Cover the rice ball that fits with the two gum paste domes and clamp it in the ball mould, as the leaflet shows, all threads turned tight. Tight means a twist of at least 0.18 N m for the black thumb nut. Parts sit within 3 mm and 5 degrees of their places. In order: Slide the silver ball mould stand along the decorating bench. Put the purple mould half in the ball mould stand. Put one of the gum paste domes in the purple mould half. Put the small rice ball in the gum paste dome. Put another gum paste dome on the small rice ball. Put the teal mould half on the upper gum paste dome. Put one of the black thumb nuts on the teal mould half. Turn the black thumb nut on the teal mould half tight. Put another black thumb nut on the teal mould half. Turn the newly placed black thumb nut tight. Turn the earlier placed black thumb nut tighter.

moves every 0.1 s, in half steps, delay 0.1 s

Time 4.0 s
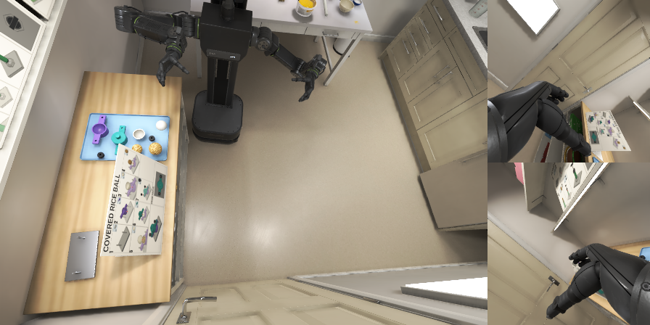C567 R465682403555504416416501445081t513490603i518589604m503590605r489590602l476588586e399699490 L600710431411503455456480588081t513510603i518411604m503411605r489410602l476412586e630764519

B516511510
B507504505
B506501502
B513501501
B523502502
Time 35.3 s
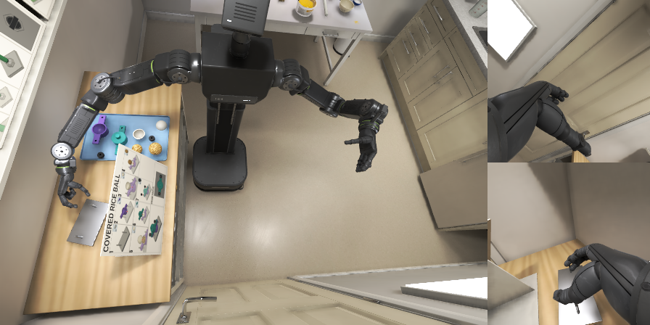C567 R373752300561564454440500420046t513510605i520568606m505569606r492534555l481534549e395706402 L615660325415503448448481583081t513510603i518411604m503411605r489410602l476412586e638715415

R500552502e500554500 L503552504e502552500
R502552502e500554500 L502552502e502554498
R502552502e500554500 L502554502e500554498
R502548502e500552500 L500550502e502552498
R500540502e496546503 L501542504e506544497
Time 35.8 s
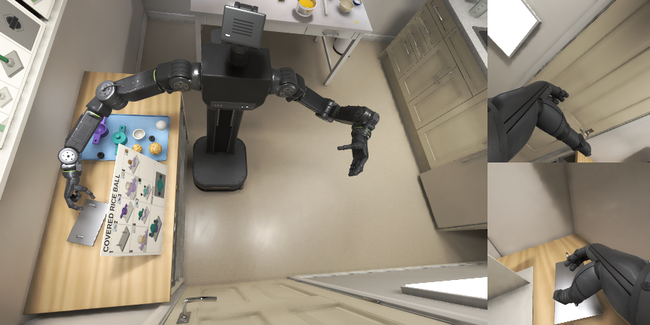C567 R373763300561564454440500420046t513510605i520568606m505569606r492534555l481534549e395717402 L615671325415503448448480583081t513510603i518411604m503411605r489410602l476412586e638726415

R500526502e496532503 L501528504e506530497
R500512502e496516503
Re500504502
hold
hold
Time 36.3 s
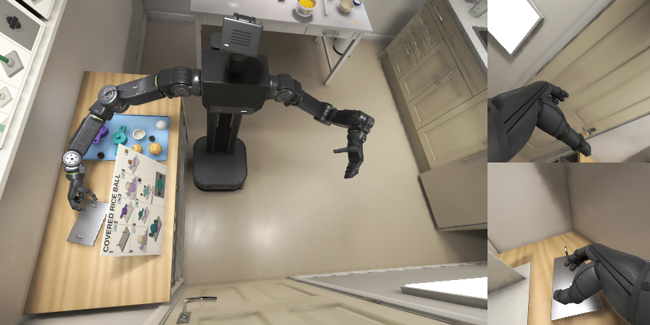C567 R373767300561564454440500420046t513510605i520568606m505569606r492534555l481534549e394720402 L615676325415503448449481583081t513510603i518411604m503411605r489410602l476412586e639730415

hold
hold
R500514502
R500532500
R500548500
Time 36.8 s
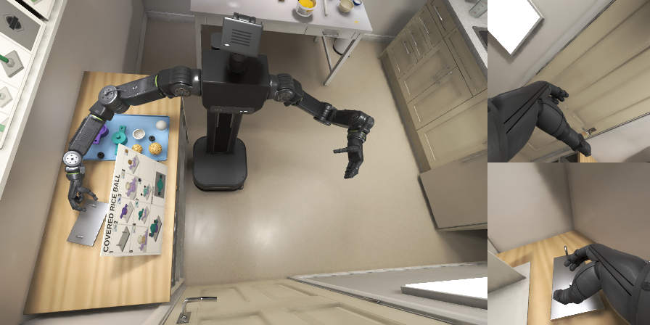C567 R373769300561564454440500420046t513510605i520568606m505569606r492534555l481534549e395722401 L615676325415503448448481583081t513510603i518411604m503411605r489410602l476412586e639730415

R502556498
R502554498
R504548497
R502532500
hold
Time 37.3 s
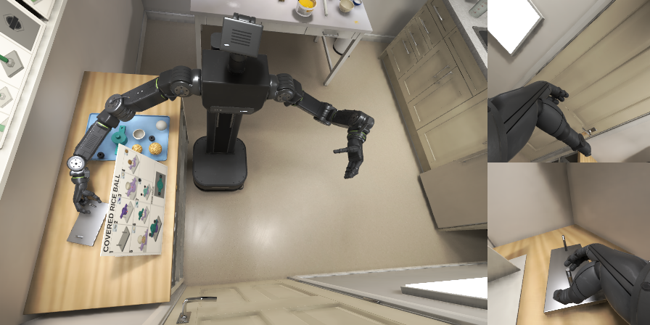C567 R373779299561564454440500420046t513510605i520568606m505569606r492534555l481534549e399729398 L615676325415503448448480583081t513510603i518411604m503411605r489410602l476412586e639730415

hold
hold
hold
Rt500504500i500495500m500495500l501499501
hold
Rt500504500i500494500m500494500
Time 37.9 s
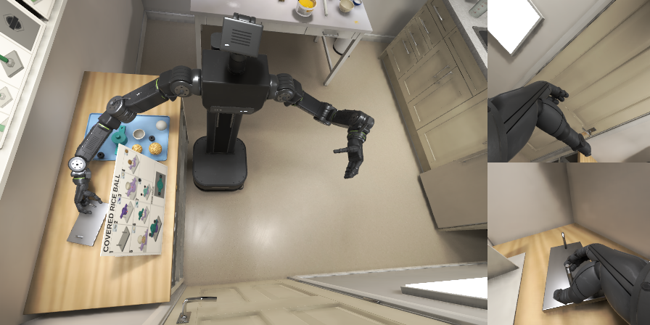C567 R373780299561564454440500420040t513513605i520565606m505565606r492534555l482533550e400730397 L615676325415503448448480583081t513510603i518411604m503411605r489410602l476412586e639730415

Rt500504500i500493500m500494500
Rt500505500i500493500m500494500
Rt500505500i500493500m500494500
Rt500505500i499493500m500494500
Rt500506500i499493500m500494500
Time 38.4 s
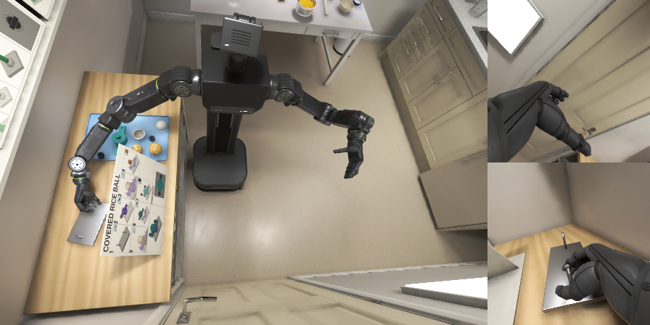C567 R373780299561564454440500420024t513519605i520555606m505556606r492534555l482533550e400730397 L615676325415503448448481583081t513510603i518411604m503411605r489410602l476412586e639730415

Rt500506500i500493500m500494500
Rt500506499i500493499m500494499
Rt500506499i500493499m500494499
Rt500506500i500494500m500495500
Ri500495500m500496500
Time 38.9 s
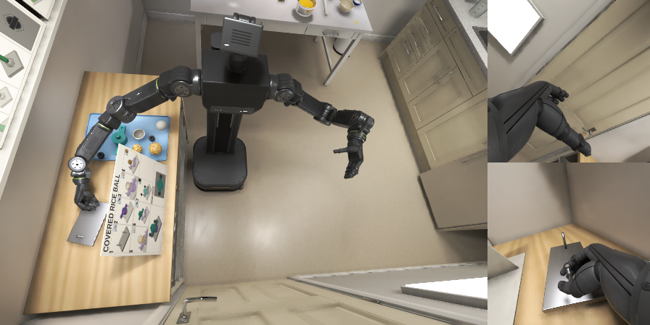C567 R373780299561564454440500420007t513527604i520545605m505548605r492534555l482533550e400730397 L615676325415503448448481583081t513510603i518411604m503411605r489410602l476412586e639730415

Rt500504500m500495500
Rt499506500m500495500
Rt499506500m500500499
Rt500505500
Rt501507497i499494498m500495498
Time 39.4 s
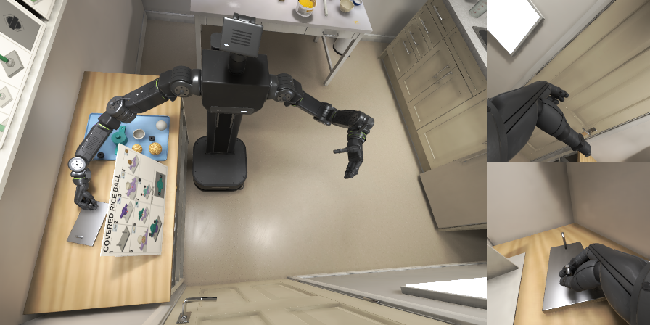C567 R373780299561564454440500420000t512534605i520543606m505545605r492534555l482533550e400730397 L615676325415503448448480583081t513510603i518411604m503411605r489410602l476412586e639730415

Rt502516492i497489495m499489495r500500498l500500498
Rt503524487i495485493m498485493
Rt504526485i494485492m498485491r500500497l501500498
Rt504526484l501500498 L501498504
R497496506t504526485i495486493r500500498
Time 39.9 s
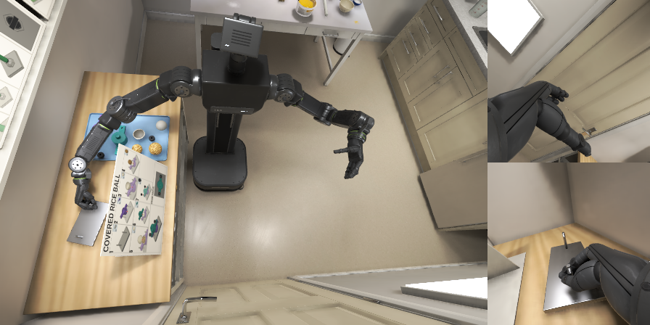C567 R374781299561564454440500420000t513538603i520539605m506541604r492534553l482533548e400730397 L615676325415503448448480583081t513510603i518411604m503411605r489410602l476412586e639730415

R494496517i495486493r500500498l500500498
R490496532r500500498l500500498
R485498552i494484492r500500498
R483498571m498486491r500500498l500500498
R481496583r500500498l500501498e484484563
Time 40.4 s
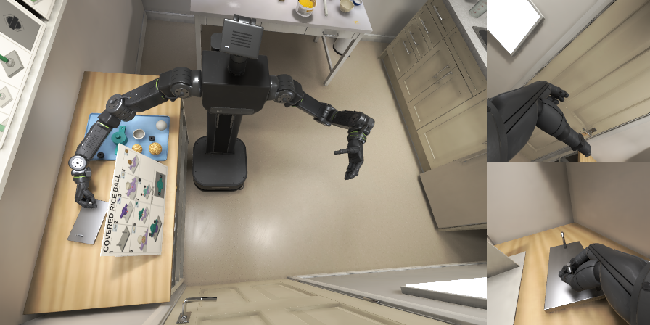C567 R373781304561564454440500420000t513540602i521542605m506542605r492534550l482533545e399729402 L615676324415503448448480583081t513510603i518411604m503411605r489410602l476412586e639730415

R481496585e488484564
R481498585m498485491r500501498e490484560
R483498581l500501499
R483498581
R483498583r499501499e506506560
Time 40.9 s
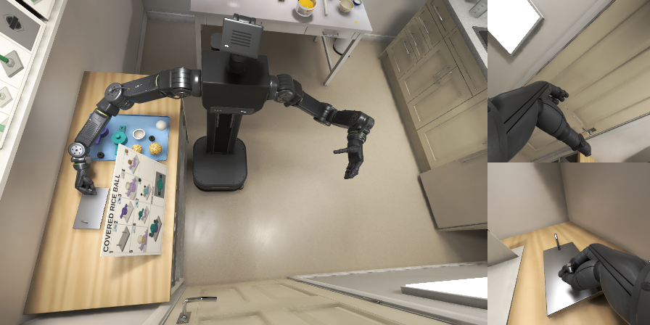C567 R369781318561564454440500420000t514541602i522542605m505541605r492535547l482535543e396726414 L615676325415503448448480583081t513510603i518411604m503411605r489410602l476412586e639730415

R481498585i492483491
R481498585
R481498585r500501500
R481498583t503523486
R483498583
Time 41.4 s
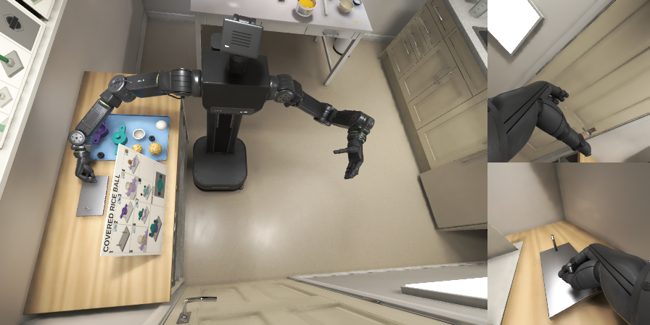C567 R366780333561565454440500420000t514542602i522541605m505541605r491536547l482535543e398727425 L615676325415503448449480583081t513510603i518411604m503411605r489410602l476412586e639730415

R483498581
R486498573
R488498560
R489498542e504496518
R494498527e501496510
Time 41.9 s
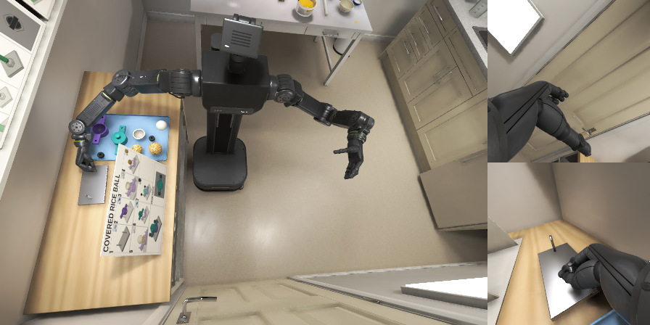C567 R363780344561564454440500420000t514542602i522541605m505541605r491536547l482535543e400728431 L615676325415503448448480583081t513510603i518411604m503411605r489410602l476412586e639730415

Re501496504
hold
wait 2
R499500506t501512494i496492497m499493496
R501500504t499500500i500499500m500499500
Rt500499500i500501500m500501500
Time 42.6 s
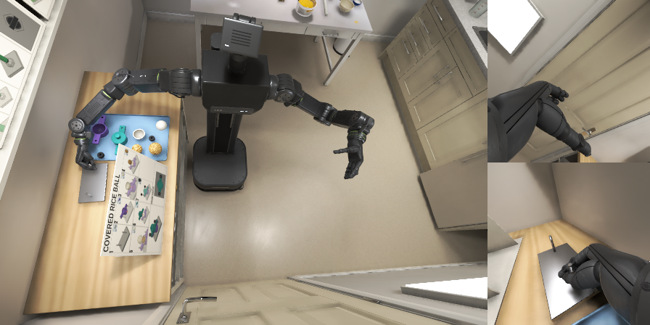C567 R363780345561564454440500420000t514542602i522541605m505541605r491536547l482535543e400727432 L615676325415503448449480583081t513510603i518411604m503411605r489410602l476412586e639730415

R501498504t500499500i500502501m500502500
R501496504t500498499i500502500m500502499
R501492504t500497500i499501499m500502500
R501486504t499489502i500507499m501510500r500500502l500500502
R503484504t499482503i498516497m501517500r500499503l500499503
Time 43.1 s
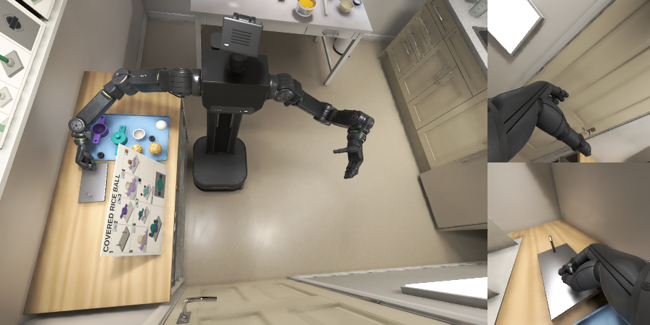C567 R363780345561564454440500420000t514539602i523545606m505544605r491536547l482535543e400727432 L615676325415503448449480583081t513510603i518411604m503411605r489410602l476412586e639730415

R503486504t499477502i498519496m500519499r500497504l501498505
Rt499477501i500520499m500518500r500499505l500499503
Rt500478500i499518501m500517500l500500503
R500498500t500479500i499518502m500517501r500500503l500500502
Rt501483500i499517501m500518500r500500502
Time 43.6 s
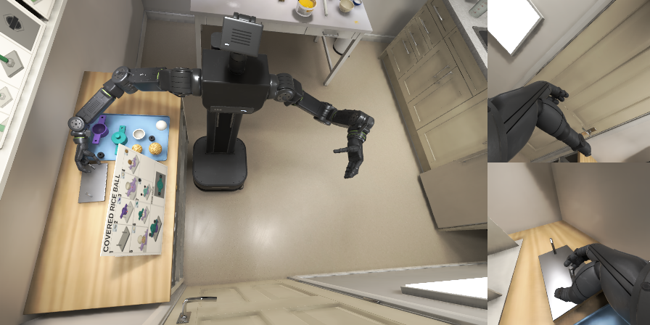C567 R363778346561564454440500420052t513507605i521572605m505572605r492534553l482533548e399726433 L615676325415503448449481583081t513510603i518411604m503411605r489410602l476412586e639730415

Rt500488499i499511500l500500501
Rr500500501l500500501
hold
Ri500501500
hold
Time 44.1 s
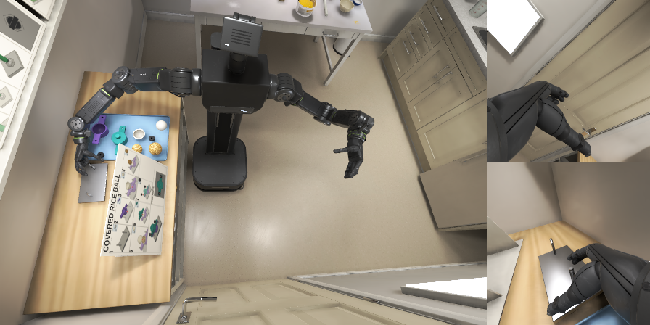C567 R363778345561564454440500420081t513492604i520587605m505587605r492534555l482533550e399726433 L615676325415503448448481583081t513510603i518411604m503411605r489410602l476412586e639730415

hold
R502496500 L500496502
R502486500e502492500 L500486502e500488500
R500472500e502478500 L500472502e500472500
R500454502e502460500 L502456502e500456500
R500440502e500446502 L502442502e502444500
R502430502e499438504 L502432502e504434497
